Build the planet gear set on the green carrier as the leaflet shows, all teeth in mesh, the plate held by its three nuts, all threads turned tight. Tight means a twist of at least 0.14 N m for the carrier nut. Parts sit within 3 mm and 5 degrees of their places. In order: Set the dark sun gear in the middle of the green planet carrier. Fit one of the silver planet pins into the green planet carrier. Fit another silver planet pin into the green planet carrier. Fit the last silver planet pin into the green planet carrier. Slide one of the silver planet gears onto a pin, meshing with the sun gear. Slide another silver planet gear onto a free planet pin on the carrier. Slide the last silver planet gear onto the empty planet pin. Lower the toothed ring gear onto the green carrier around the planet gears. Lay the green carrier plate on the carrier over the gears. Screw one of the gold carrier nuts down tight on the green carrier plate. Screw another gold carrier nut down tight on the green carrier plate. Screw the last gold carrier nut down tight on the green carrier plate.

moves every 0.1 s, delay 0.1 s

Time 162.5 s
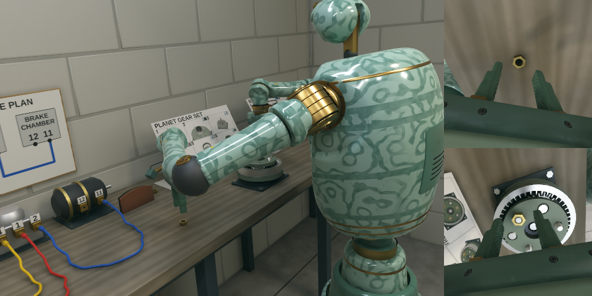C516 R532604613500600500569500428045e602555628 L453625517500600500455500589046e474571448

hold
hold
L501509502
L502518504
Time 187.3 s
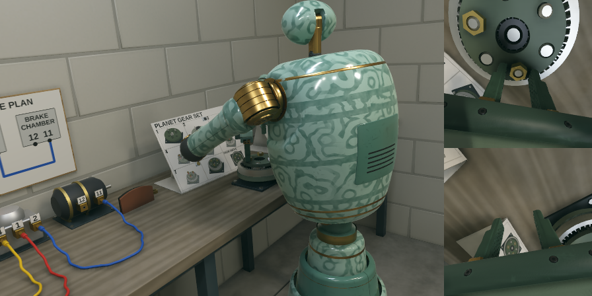C516 R541604649500600500549500413045e613555646 L514615596499600500494500400033e467584547

L500499500501457500500e493489501
L500499500501448499500
L501500499500447499500
L501500499500447499500
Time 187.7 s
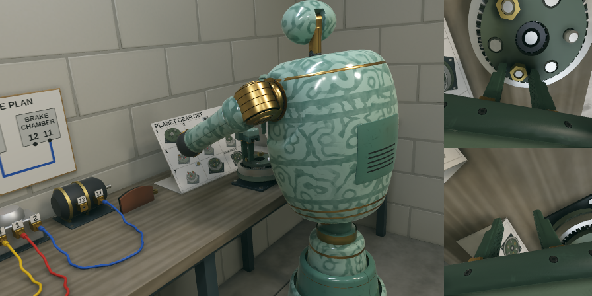C516 R541604649500600500549500413045e613555646 L514615596499600500554501416033e464579548

L500499500500446499500e493486502
L500499500500446499500
L501500499500447500500
L501499499500447500500e495486502
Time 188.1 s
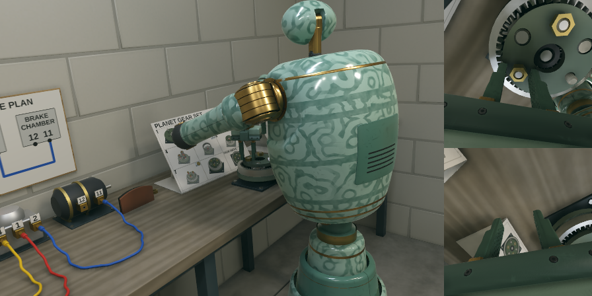C516 R541604649500600500549500413045e613555646 L514615596499600500598501480033e461573549

L500499499501446499500
L500500500501447499500
L501500500500446499500
L501499500500446499500
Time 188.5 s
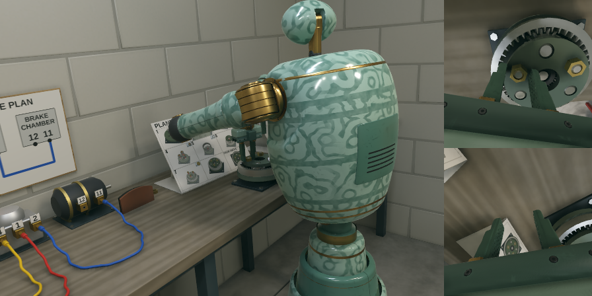C516 R541604649500600500549500413045e613555646 L514615596499600500582501557033e459566549

L500499499500447500500e497487503
L500499499500446500500
L501499499500446499500
L501499500500446499500
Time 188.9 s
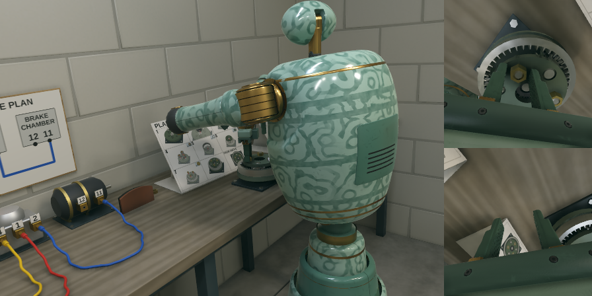C516 R541604649500600500549500413045e613555646 L514615596499600500515500599033e458560551

L500500499500447499500e499489501
L500499500500447499500
L500499500500447499500
L500499500500446500500
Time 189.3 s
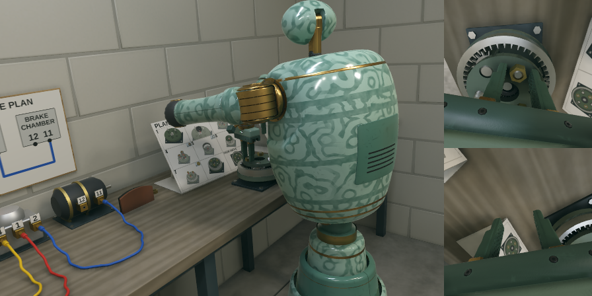C516 R541604649500600500549500413045e613555646 L514615596499600500448499586033e457554552

L501500499500446500500
L501500499500446499500
L500499499500446499500e500490501
L500499499500446499500
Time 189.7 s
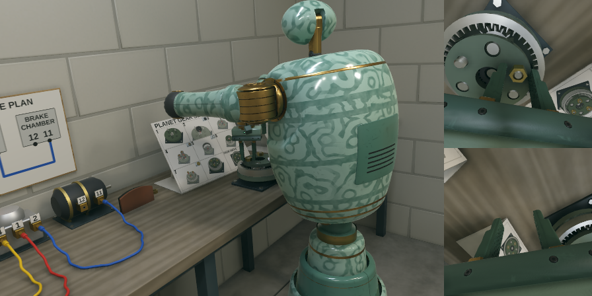C516 R541604649500600500549500413045e613555646 L514615596499600500401499512033e457547553

L500500500500450500500
L501500500500469500500
hold
L500499499
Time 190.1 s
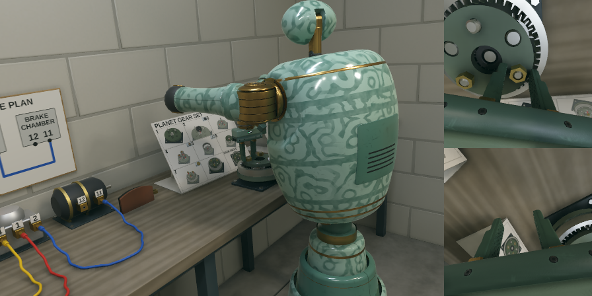C516 R541604649500600500549500413045e613555646 L514615596499600500411499455033e458543554

hold
hold
hold
L500500500500500500466
hold
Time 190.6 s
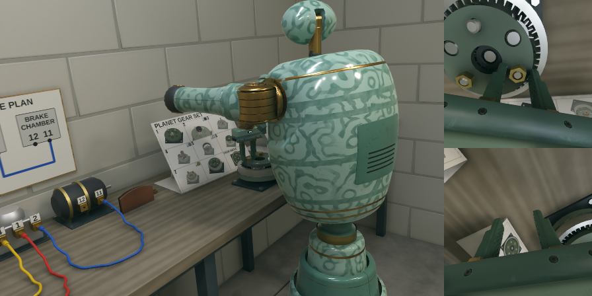C516 R541604649500600500549500413045e613555646 L514615596499600500410499456033e458543554

hold
hold
L500499499500512500500
L500499499500533500500
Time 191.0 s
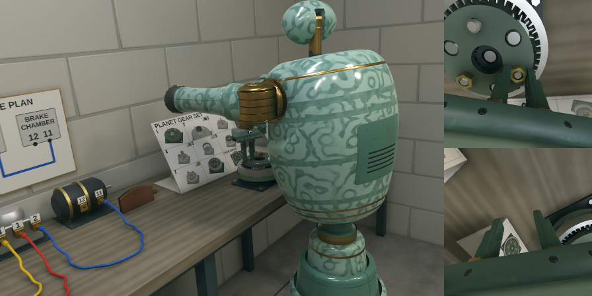C516 R541604649500600500549500413045e613555646 L514615596499600500410499456021e458543554

L500499499500547500500
L500499499500551501500
L500499500500553501500e499516497
L500499500500554501500
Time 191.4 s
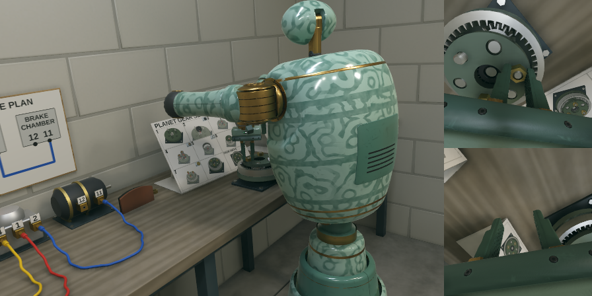C516 R541604649500600500549500413045e613555646 L514615596499600500403499524021e457547553

L500499500500553501500
L501499500500553501500
L501499500500552501500
L501499500500552500500e501515498
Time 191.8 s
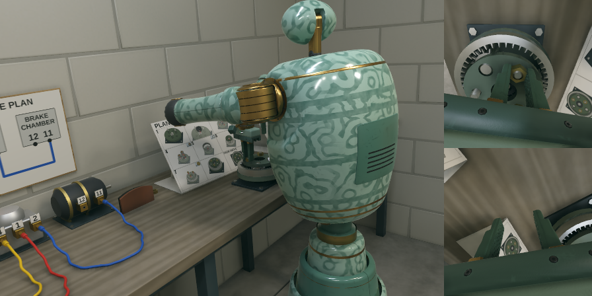C516 R541604649500600500549500413045e613555646 L514615596499600500450500586021e457553552

L501499499500553500500
L501499499501553501500
L501499499501553501500
L501499499500554500500e503516497
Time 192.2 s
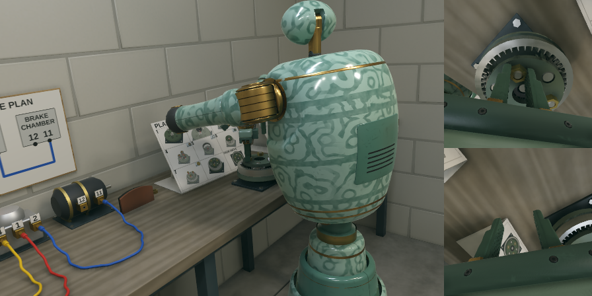C516 R541604649500600500549500413045e613555646 L514615596499600500526500597021e458559551

L500499499500553500500
L500499499500552501500
L500499499500553501500
L500499499500553501500e505515498
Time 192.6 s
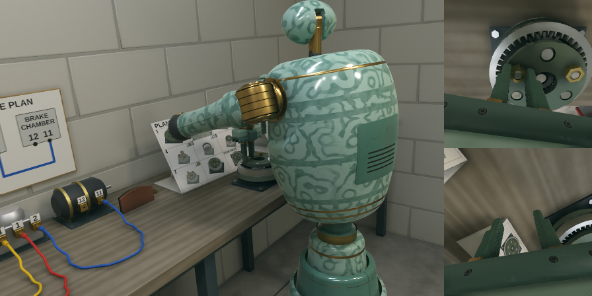C516 R541604649500600500549500413045e613555646 L514615596499600500587501549021e459565550

L500499499500553501500
L500499499500553501500
L500499499500552501500e505515498
L499499499500553501500
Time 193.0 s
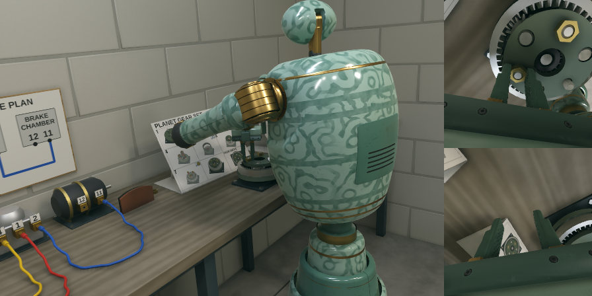C516 R541604649500600500549500413045e613555646 L514615596499600500596501472021e461572549

L499499499500541501500
L499499499500521501500
hold
L500499500
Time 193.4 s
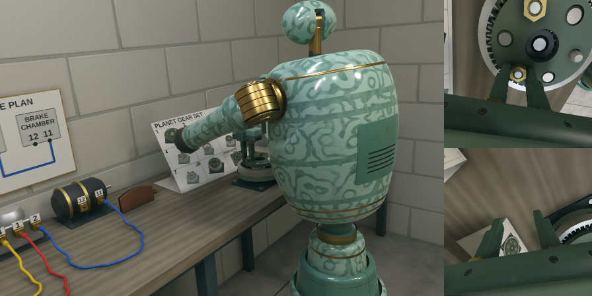C516 R541604649500600500549500413045e613555646 L514615596499600500573500432024e463576548

hold
L500499500501500500522
hold
L500499500500500500500
hold
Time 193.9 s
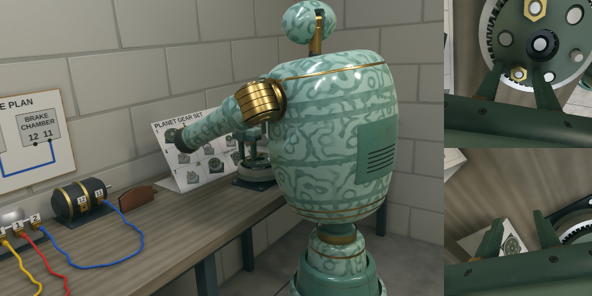C516 R541604649500600500549500413045e613555646 L514615596499600500573501431045e463576548

L501495499
L501487499
L497485497500497500500
L490490493500491500500
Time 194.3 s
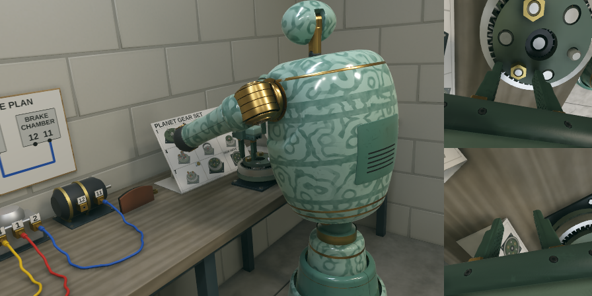C516 R541604649500600500549500413045e613555646 L514613596499600500573501431045e462574549

L483496490501486499500
L479500488501483499500e486501479
L479501487501481499500
L479502488501481499500
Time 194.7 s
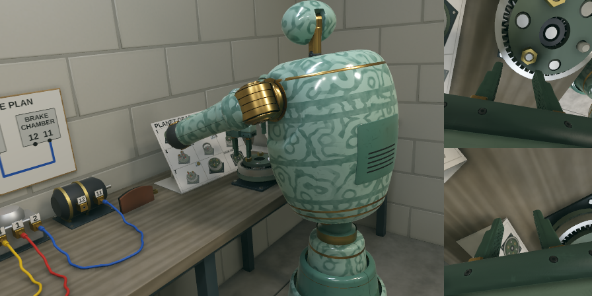C516 R541604649500600500549500413045e613555646 L507610593500600501584501446045e456571543

L478502488501481499500
L479501487500482499500
L478501487500482499500
L478502487501481499500
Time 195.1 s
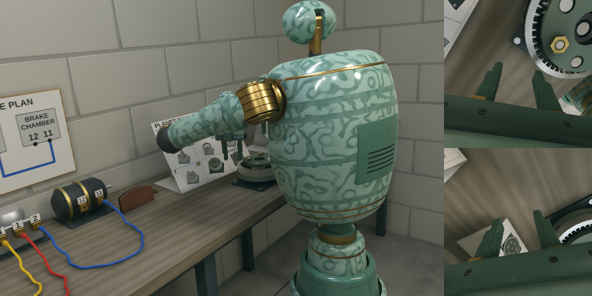C516 R541604649500600500549500413045e613555646 L498611588501600502596500472045e450571533

L479502487501481499500
L479501488500482499500
L478501488500481498500
L479502488500481498500
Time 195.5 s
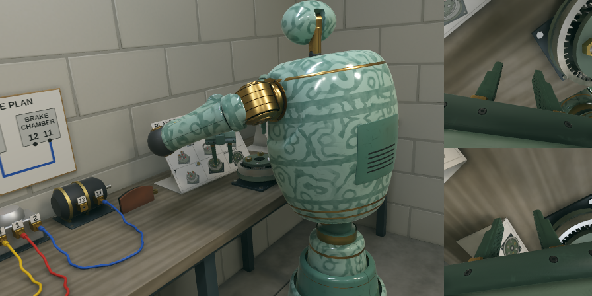C516 R541604649500600500549500413045e613555646 L488612582502600504600498500045e446569522

L479502487500482499500
L478501487501482499500
L478501487501481498500
L479502487500481498500
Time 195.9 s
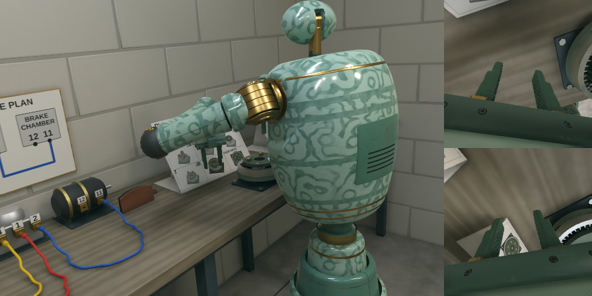C516 R541604649500600500549500413045e613555646 L478613577503600505596496528045e443567511

L479501488500482499500
L478501488500482498500
L478502487500481498500
L478502487500481498500
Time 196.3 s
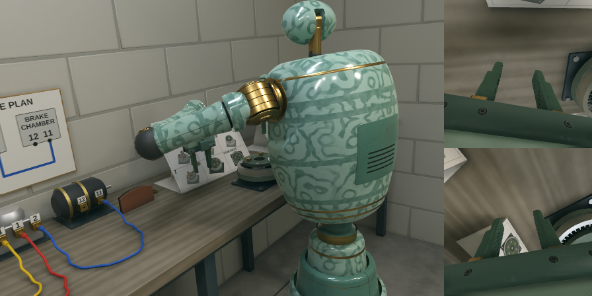C516 R541604649500600500549500413045e613555646 L469613572504600506584493554045e442564501

L478501488500481498500
L479501488500482498500
L479502487500482498500
L478502487500481498500
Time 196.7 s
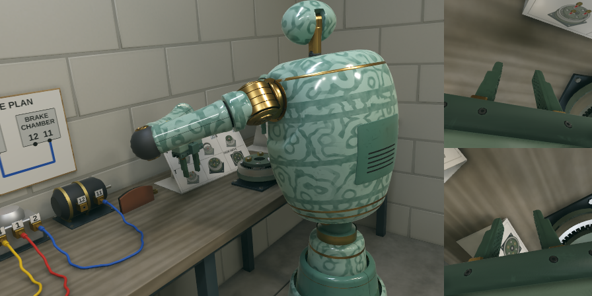C516 R541604649500600500549500413045e613555646 L459614567505600508565491575045e441561492

L478501488500481498500
L479501489500481498500
L479501492500482498500
L480501497500482497500
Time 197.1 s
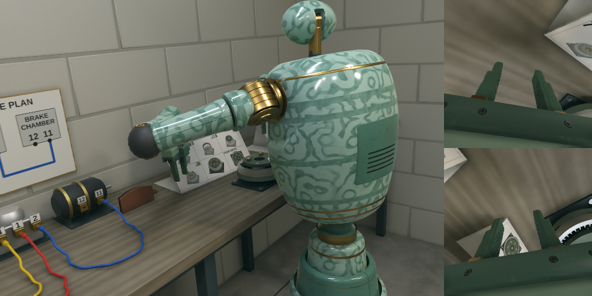C516 R541604649500600500549500413045e613555646 L450615562506599509540489591045e442558485

L480501502500481497500
L481501507500481498500
L482501512500482498500
L483501516500482497500
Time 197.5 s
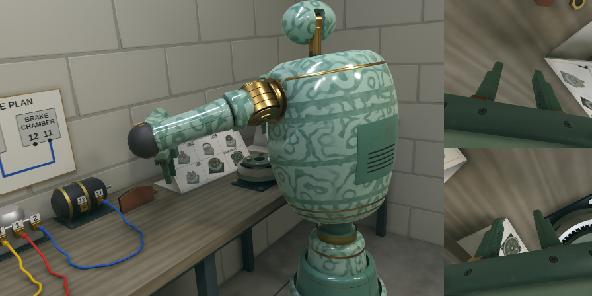C516 R541604649500600500549500413045e613555646 L441616563507599511513488598045e442558484

L483501518500482497500
L483501518499481497500
L483500519499481497500
L484500519500482498500
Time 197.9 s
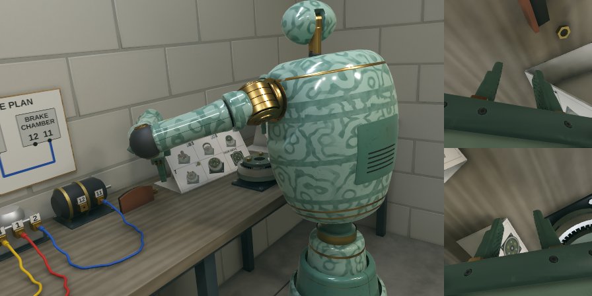C516 R541604649500600500549500413045e613555646 L433617570509599512485489598045e441561492

L484501519500482498500
L483501518500481497500
L483500518500481497500
L483501519499481497500
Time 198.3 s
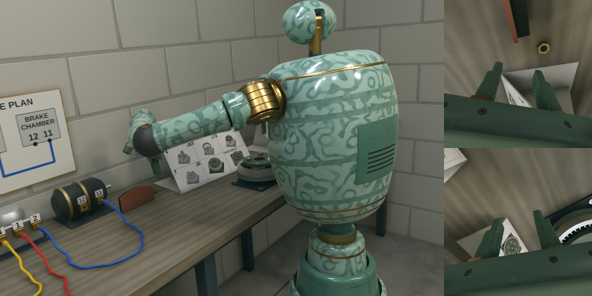C516 R541604649500600500549500413045e613555646 L426617579510599514458491590045e441562501

L484502518499482497500
L486505515500482497500
L489508512500482497500
L492512509499482497500
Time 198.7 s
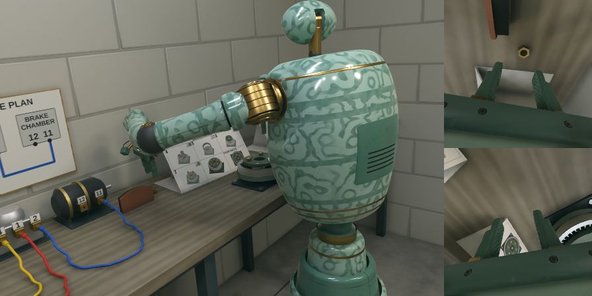C516 R541604649500600500549500413045e613555646 L420619587511598515434496575045e442563511

L495514506499484497500
L498513503500488498500
L499509500500492499500
hold
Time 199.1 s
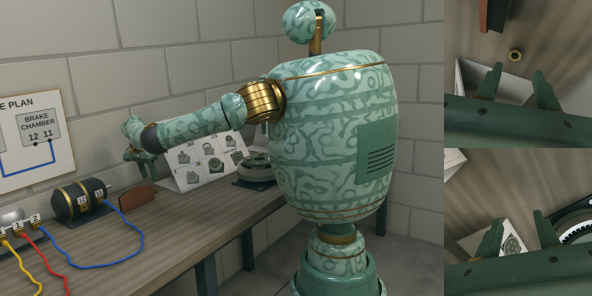C516 R541604649500600500549500413045e613555646 L417624590511598516418500558045e443565516

hold
hold
L504509501
L508518502
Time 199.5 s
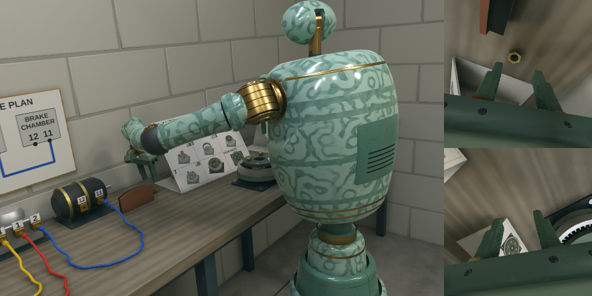C516 R541604649500600500549500413045e613555646 L417625589511598516417500555045e443566516

L508522502
L504520501
L502517500
L501513499
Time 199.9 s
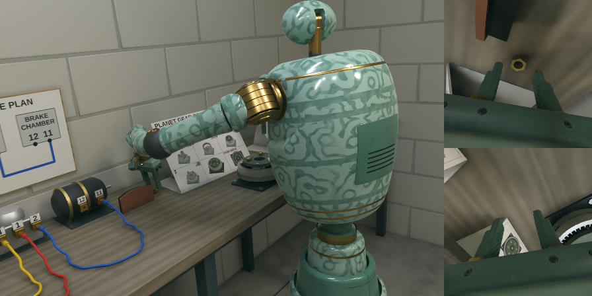C516 R541604649500600500549500413045e613555646 L419634590511598516417500555045e445570517

L500507499
hold
hold
hold
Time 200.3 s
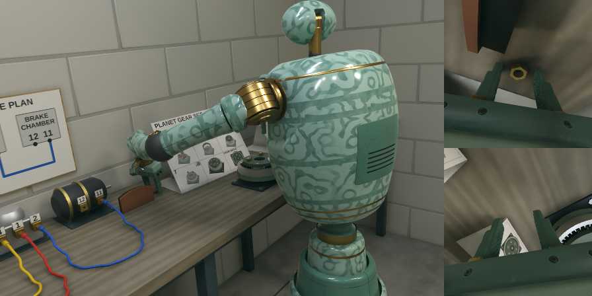C516 R541604649500600500549500413045e613555646 L420638590511598516417500555045e445571517

L500499500500500500460
L500499500500500500460
L501500500500500500460
L501500499500500500479
hold
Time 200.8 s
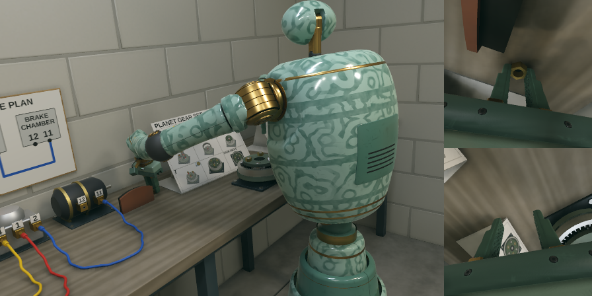C516 R541604649500600500549500413045e613555646 L420638590511598516417500555021e445571517

hold
L500495500
L500488500
L505483494
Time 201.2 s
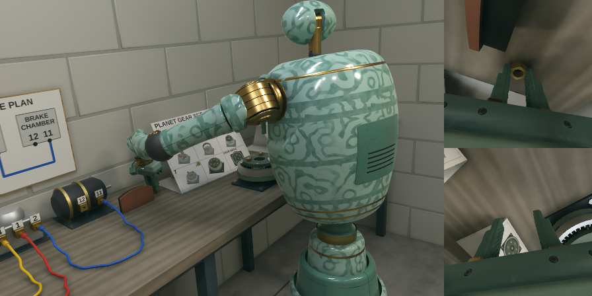C516 R541604649500600500549500413045e613555646 L420636590511598516417500555021e445571517

L516485482
L526488470
L532489463
L535490461
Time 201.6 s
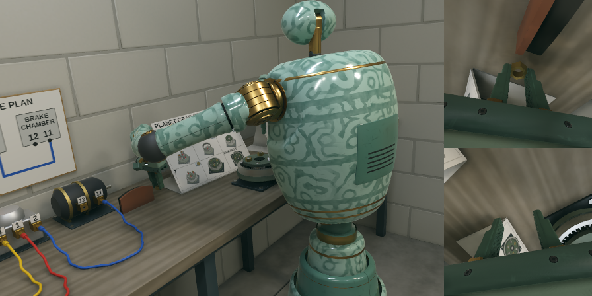C516 R541604649500600500549500413045e613555646 L427630581510598517416499555021e443568506

L536491460
L534497463
L529506468
L520515478
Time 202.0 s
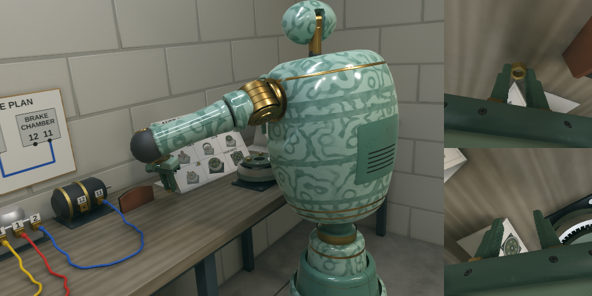C516 R541604649500600500549500413045e613555646 L441628565510598517416499555021e443562486

L509520490
L502520498
L500515500
L501508500501500500500
